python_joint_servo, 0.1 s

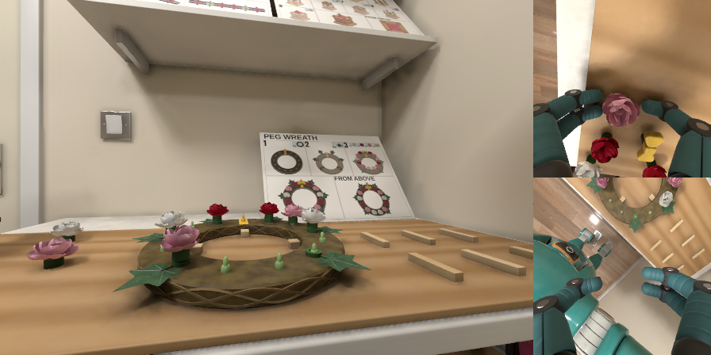R joints 158 74 -75 115 142 -106 129, 299 -143 1169, -1 1 -100, 70 -71 -1, 49, tips 0 -33 130, 12 32 131, -12 32 131. L joints 136 88 -122 95 -70 70 -54, 518 395 868, -1 0 -100, 19 -98 0, 49, tips 0 34 130, 12 -33 131, -12 -32 131. Torso joints 383. Base. Head -9 0. Camera 184 -15 980, 99 -16 0, -16 -99 0
right.servo_j([2.763, 1.299, -1.304, 2.001, 2.474, -1.849, 2.257])
right.gripper.move(0.049)
right.move_thumb(0.000, -0.033, 0.130)
right.move_index(0.012, 0.032, 0.131)
right.move_middle(-0.012, 0.032, 0.131)
left.servo_j([2.369, 1.531, -2.129, 1.657, -1.219, 1.221, -0.935])
left.gripper.move(0.049)
left.move_thumb(0.000, 0.034, 0.130)
left.move_index(0.012, -0.033, 0.131)
left.move_middle(-0.012, -0.032, 0.131)
torso.move(0.383)
base.move(0.000, 0.000, 0.000)
head.move(-0.164, -0.001)

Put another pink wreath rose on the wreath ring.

right.servo_j([2.763, 1.299, -1.304, 2.000, 2.474, -1.849, 2.256])
right.move_thumb(0.000, -0.034, 0.130)
right.move_middle(-0.012, 0.033, 0.132)
left.servo_j([2.369, 1.531, -2.128, 1.656, -1.217, 1.223, -0.936])
left.gripper.move(0.039)
left.move_thumb(0.000, 0.026, 0.130)
left.move_index(0.012, -0.024, 0.131)
left.move_middle(-0.012, -0.024, 0.131)
